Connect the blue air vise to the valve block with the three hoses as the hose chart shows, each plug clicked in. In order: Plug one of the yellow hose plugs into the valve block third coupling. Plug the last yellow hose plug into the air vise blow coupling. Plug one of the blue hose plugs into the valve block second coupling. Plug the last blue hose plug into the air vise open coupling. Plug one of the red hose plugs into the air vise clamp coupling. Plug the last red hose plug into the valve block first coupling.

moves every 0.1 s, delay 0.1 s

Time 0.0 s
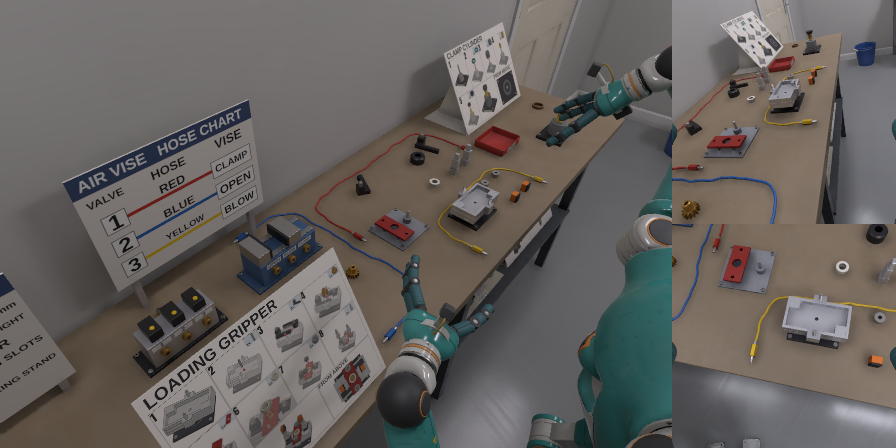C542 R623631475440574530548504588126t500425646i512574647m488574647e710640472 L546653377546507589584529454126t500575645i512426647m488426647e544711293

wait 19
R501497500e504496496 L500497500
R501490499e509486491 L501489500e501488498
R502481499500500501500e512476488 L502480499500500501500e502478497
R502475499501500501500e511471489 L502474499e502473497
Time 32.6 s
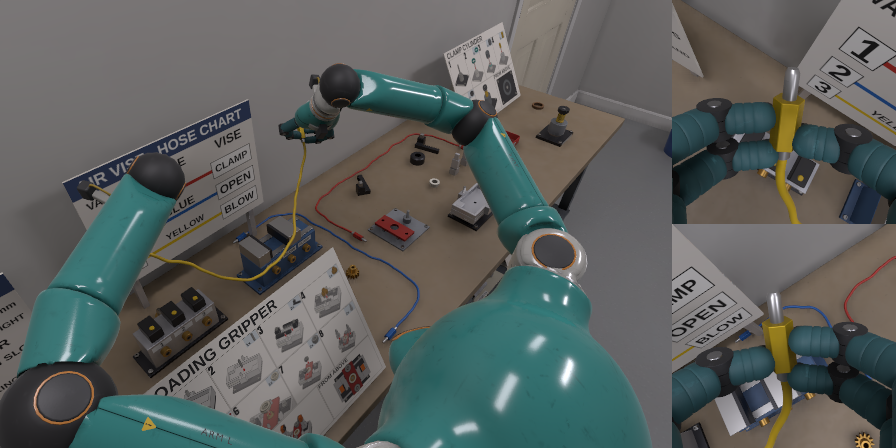C542 R480634471466577554593518532006t500487630i512511631m488509631e568617454 L405634389443577530525482595007t500513628i512488630m488490630e436597298

Le508488499
L500499499
hold
hold
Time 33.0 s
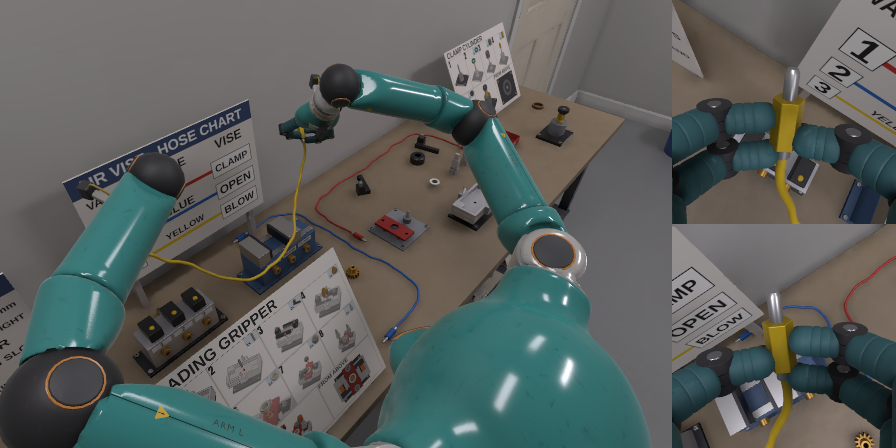C542 R480634471466577554593518533006t500487630i512511631m488509631e568617454 L405634389443577530526482595007t500513628i512488630m488490630e440592298

hold
R501506497499499498500 L503506500498501499500
R501513493498498496500 L507513500496502497500
R501523487496496494500 L513523500494504495500
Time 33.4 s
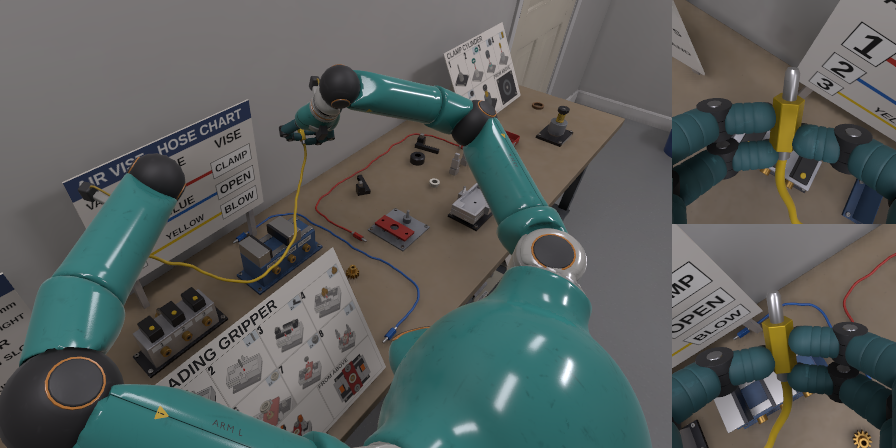C542 R480636470467578553593517533006t500487630i512511631m488509631e568617454 L406635389445578529526483595007t500513628i512488630m488490630e439593298

R502531482493494491500 L518532500492506493500
R503538478492492489500 L523540500490508491500
R503543476491491488500 L525543500489509490500
R503545475491491488500 L526544500489509489500e495511513
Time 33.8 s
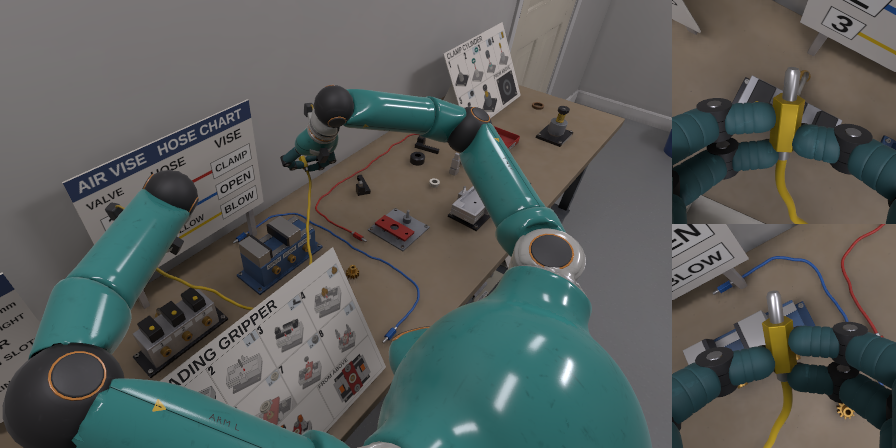C542 R482650461473587542591508541006t500487630i512511631m488509631e566621455 L415650389456587523534492594007t500513628i512488630m488490630e438596301

R503545475490491489500t500517489i500485492m500487492 L526545499489509488500e496511515
R503544475489490490500 L526545499490509488500e495513514
R503545475489490489500 L526545499491510488500e494516515
R503543475490490490500t500518488i500484491 L526542500492510488500
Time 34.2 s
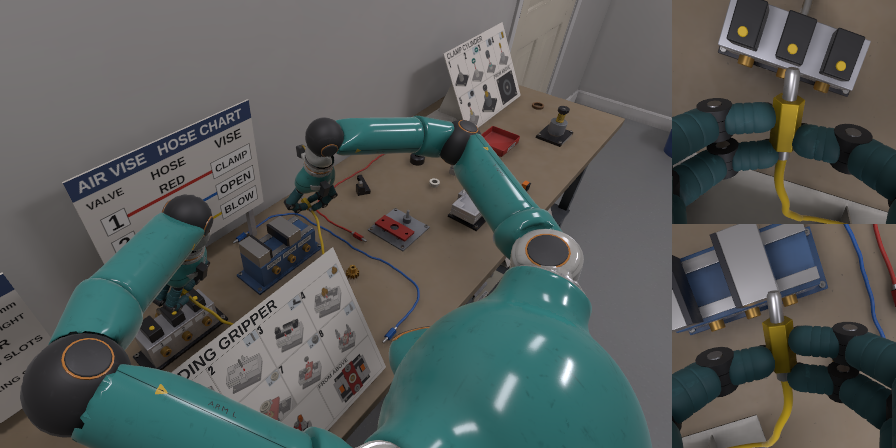C542 R483670450484596524585501553006t500487630i512511631m488509631e563629456 L427670388475596513547500588007t500513628i512488630m488490630e436601307

R504548475489490490500t500519487i500483490m500485491 L525548499491510488500
R501545478490490492500 L522545501493510489500
R500546482491492493500t500516489i500486492m500487492 L519546502494508490500
R498545490493494495500 L511545504496506492500
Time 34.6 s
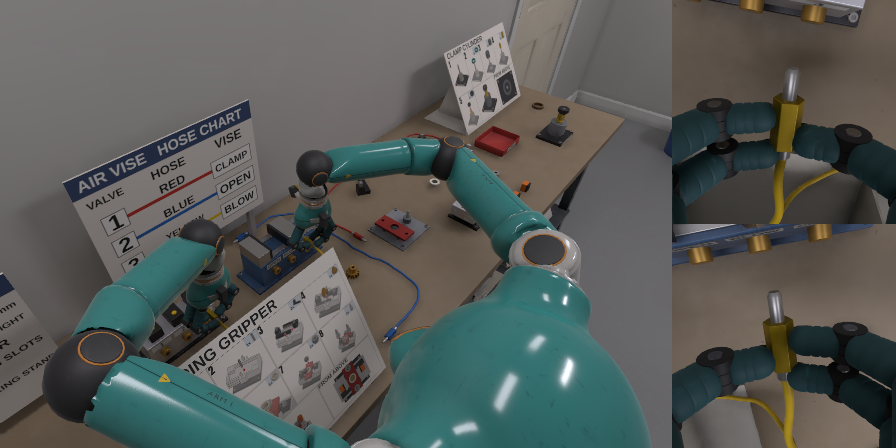C542 R484691439495600508576499565006t500487630i512511631m488509631e559639456 L437690388493600504560501580007t500513628i512488630m488490630e433610314

R495540497495496498500 L503540506498504495500
R494533502 L498533506499502498500
R494525504 L495526505
R495517504500500500500 L495518503e501508507
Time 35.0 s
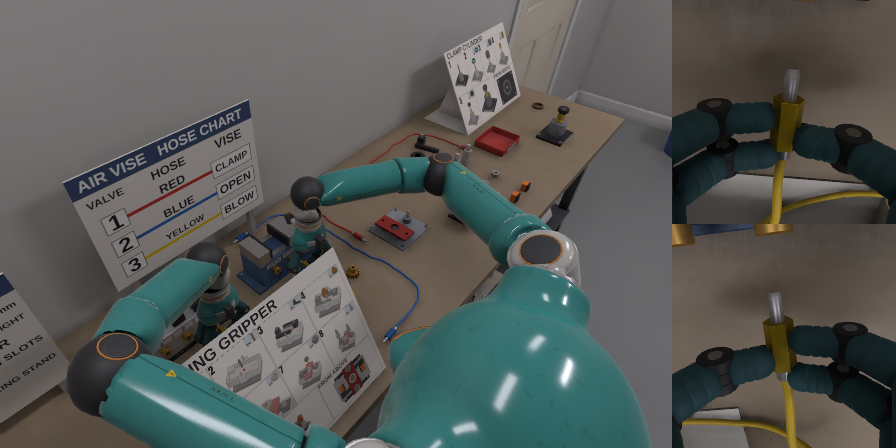C542 R482707438498600501573500569006t500487630i512511631m488509631e556649454 L439707391499600500564500577007t500513628i512488630m488490630e432622321

R497511503 L497512502
R499505502
L500502500
hold
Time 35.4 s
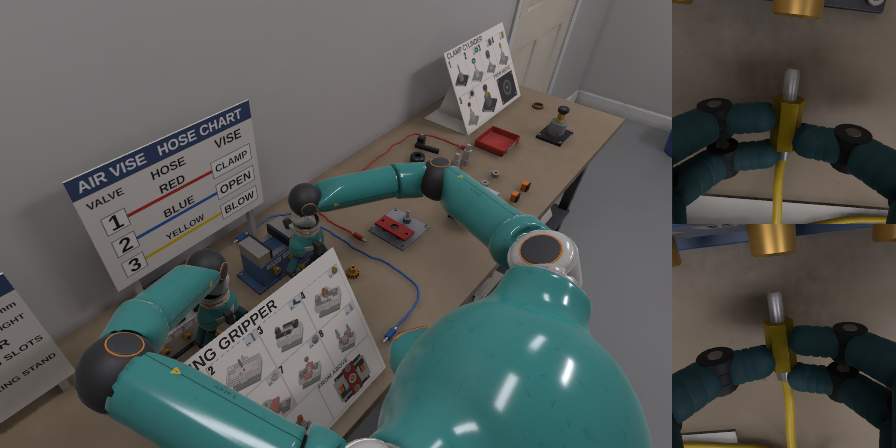C542 R481711439498600501573500569006t500487630i512511631m488509631e555651454 L438711391499600501563500577007t500513628i512488630m488490630e432624323

hold
R499499502501500501500 L499500501
R497498504502500501500 L497500503501500501500
R497498504 L497500503
R498498503501500501500 L498500502501500501500
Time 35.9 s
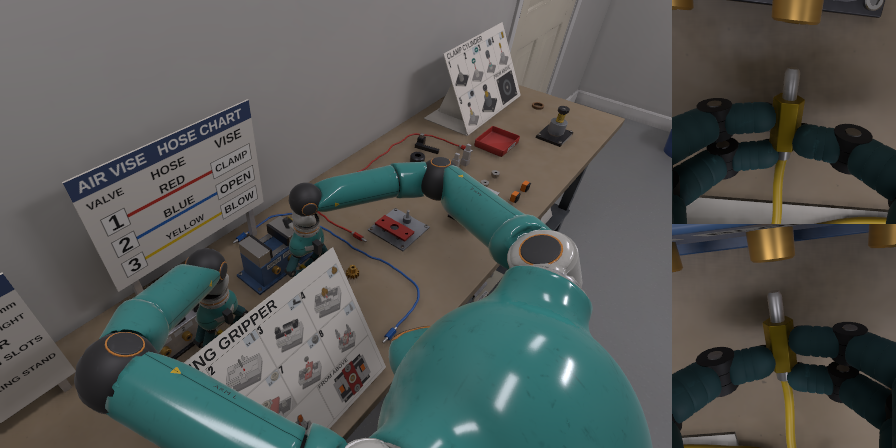C542 R480711440497600502573500569006t500487630i512511631m488509631e555651454 L437711392499600501563500577007t500513628i512488630m488490630e432624323

hold
hold
hold
R499500501 L498499501
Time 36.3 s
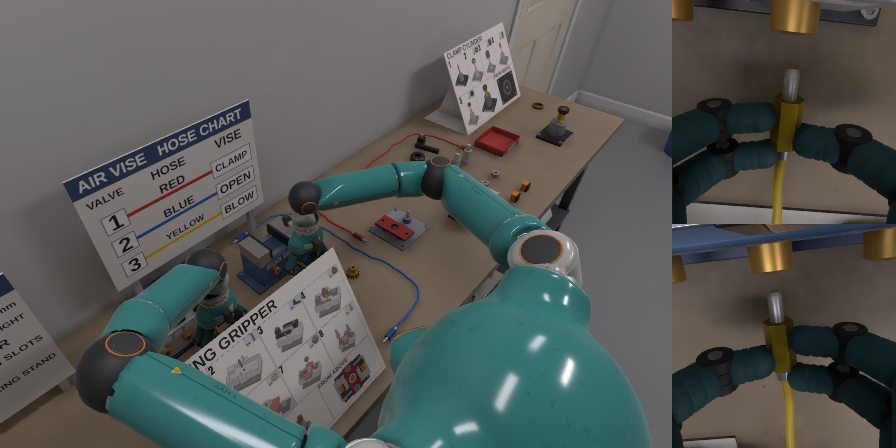C542 R480710441497600503573500569006t500487630i512511631m488509631e555651454 L437711393498600502563500577007t500513628i512488630m488490630e432624323

R499500502500499499500 L495498503
R498500502 L494499504
R497501502 L495499504
R496501503 L495499504
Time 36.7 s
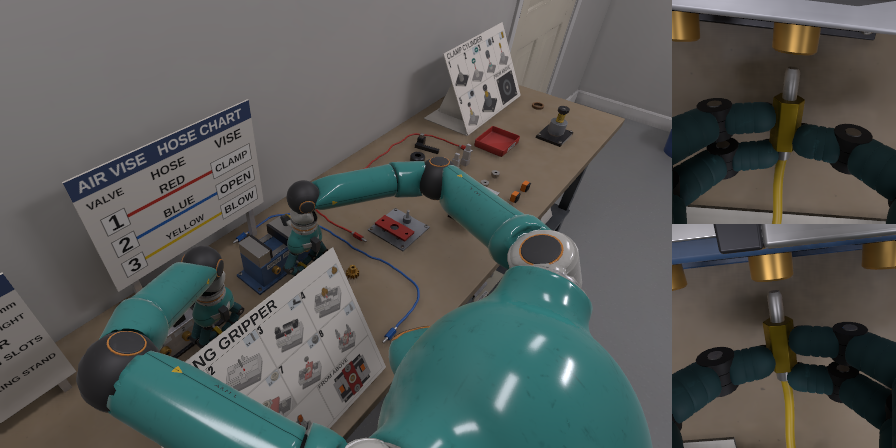C542 R479710442497600503572500569006t500487630i512511631m488509631e554651453 L435711394498600502563500577007t500513628i512488630m488490630e432625324

R495500505 L494500505
R495500505 L494500505
R495500505 L495500505
R496500504500500500500t500517488i500485491 L496500504
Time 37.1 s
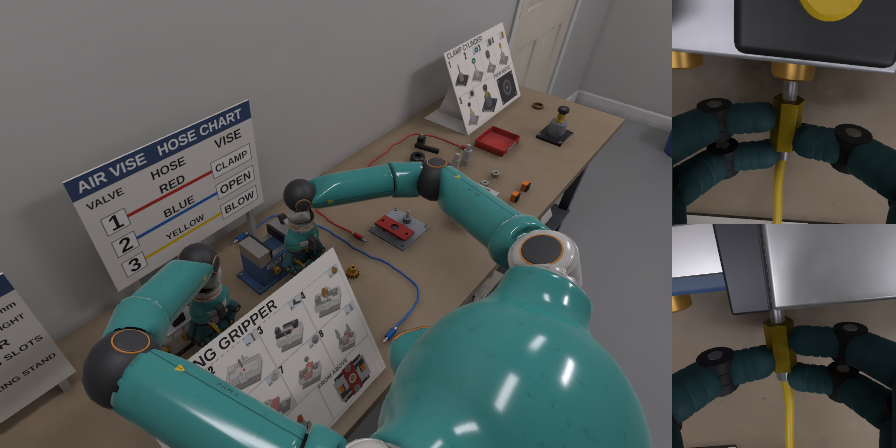C542 R478711444498600503572500569006t500487630i512511631m488509631e553651453 L433711396498600502563500577007t500513628i512488630m488490630e433626325

Rt500519487i500483490m500485491 Lt500482488i500518490m500516490
Rt500520485i500482489m500484489
Rt500521484i500481488m500483489
R497500503 L496500503
R495500505 L494500505
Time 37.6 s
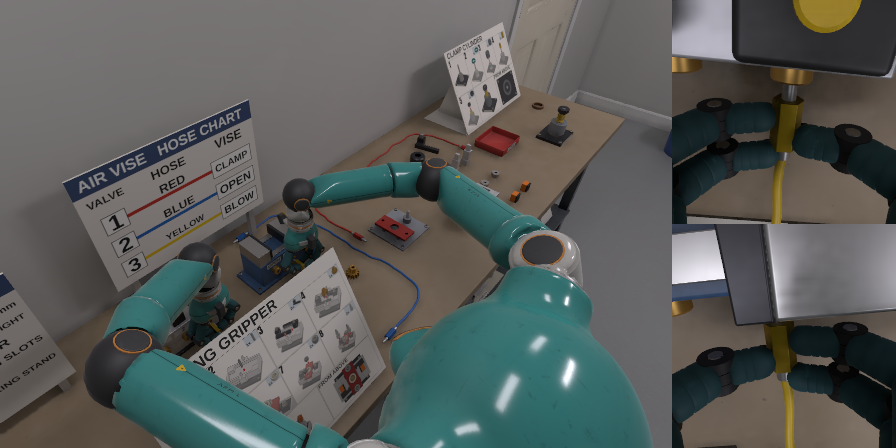C542 R477711444498600503572500570006t500487630i512511631m488509631e552651452 L432711396498600502563500577007t500513628i512488631m488490630e433626326

R493500507 L493500506499500500500
R493500507 L492500506
R492500508 L491500508
R490500509 L490500509
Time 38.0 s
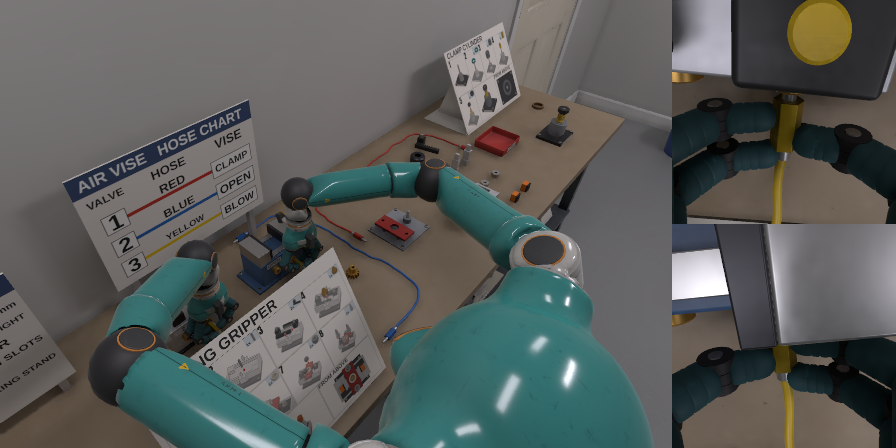C542 R476710445498600503572500570006t500487630i512511631m488509631e551651452 L432710397498600501564500577007t500513628i512488631m488490630e433627327

R490500510 L489500509
L490501509
hold
hold
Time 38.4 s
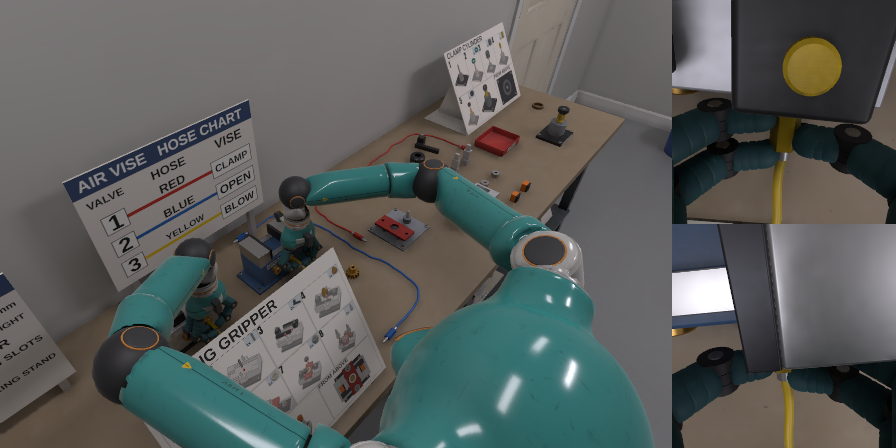C542 R475710445498600503572499570006t500487630i512511632m488509631e550651451 L431710398498600501564500577007t500513628i512488631m488490630e434628328

R496501504 L495501504
R499501501 L498501501
R501501500 L500501500
R502501499 L501501499
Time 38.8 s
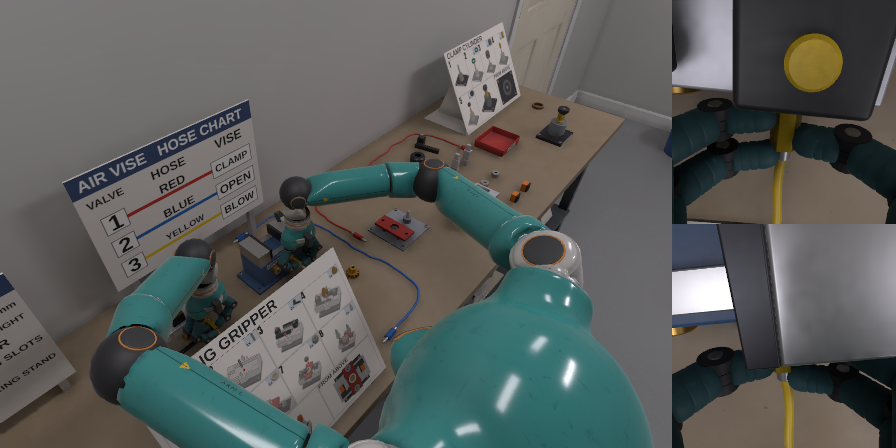C542 R476710445498600503572500570006t500487630i512511632m488509631e551651452 L431710398498600501564500577007t500513628i512488631m488490630e433627327

L501501499
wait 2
Rt500512493i500490495m500491495 Lt500483488i500516490m500515491
Rt500501500i500499500m500499500 Lt500491495i500508495m500507496
Rt500498500i500501500m500501500 Lt500501500i500499499m500497500
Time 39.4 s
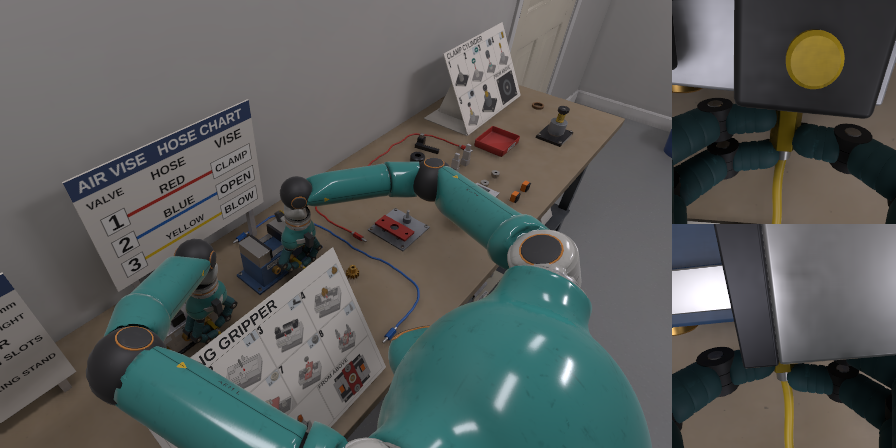C542 R476710445497600503572500569006t500487631i512511632m488509631e551650452 L431710397498600502563500577007t500513629i512488631m488490630e433627327

Rt500497500i500503500m500503500 Lt500504501i500496500m500494500
Rt500496500i500504500m500504500 L501502499t500505501i500495500m500494500
R501501499t500495499i500506499m500507499 Lm500494500
Ri500504499 Lt500503501m500498500
Rt500500499i500502499m500503499 Lt500501500
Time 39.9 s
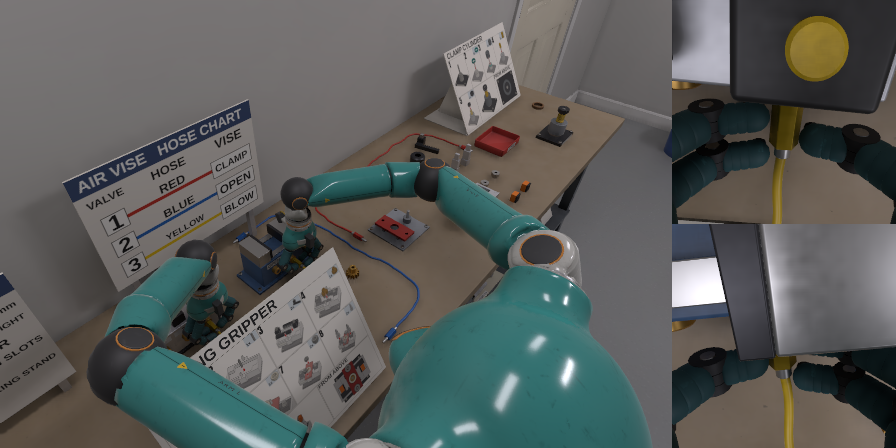C542 R476711445498600503572500569015t500482631i512515632m488513631e552651452 L431711397498600501563500577017t500517629i512484630m488484631e433627327

Rm500501500 Lt500499500i500501500
Rt500502500i500499500
hold
Rt500501500
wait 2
R501494499 L501494499
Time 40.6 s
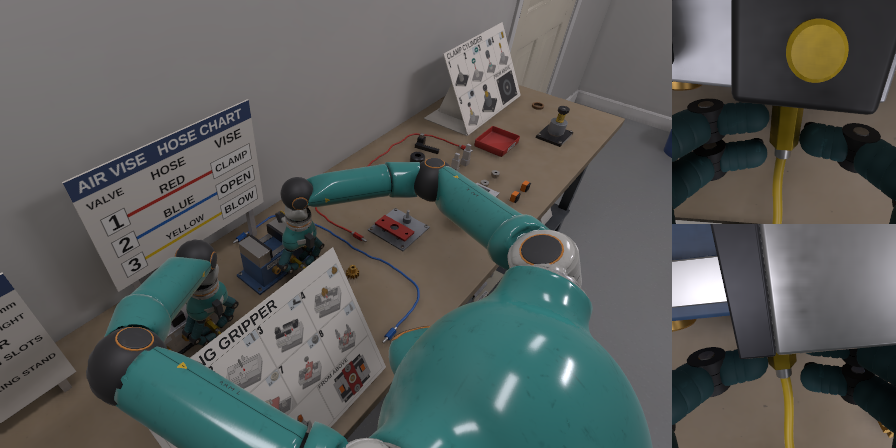C542 R476711445498600503572500569016t500483630i512516631m488516630e552651452 L431711397498600501563500577016t500517630i512484630m488483630e433627327

R501486499 L502485499
R502475500 L504473500500498500500
R505469502501501501500 L508464502500496500500
R511470511503502503500 L513458509500493501500e509475505
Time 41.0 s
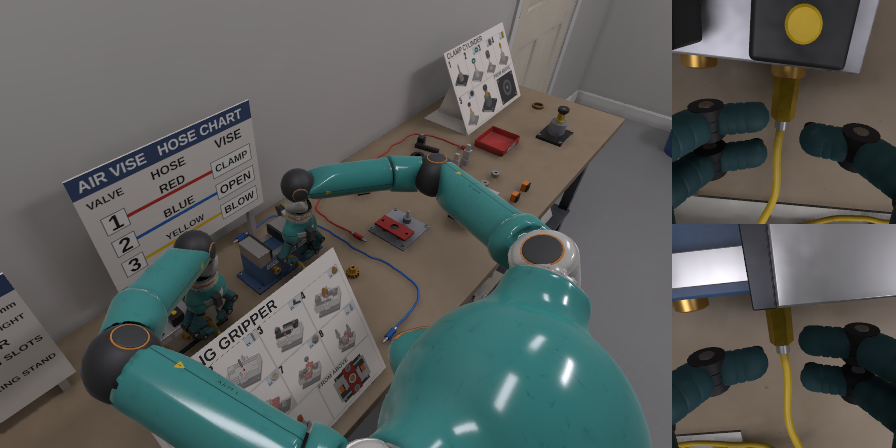C542 R477703445497600503572500569016t500483630i512516631m488516631e552648453 L432702397498600501562500579016t500517630i512484630m488483630e433623325

R517475521505503506500 L518456515499489503500t500505500i500495500m500496500e515473514
R523478532508504508500t500502499i500498499m500498499 L521456518498486503500t500508500i500492500m500493500e518475517
R526479538509505509500t500500499i500499500m500499500 L522455519499485503500m500493500
R526481540509505510500t500502499i500498499m500498499 L521455518499485503500
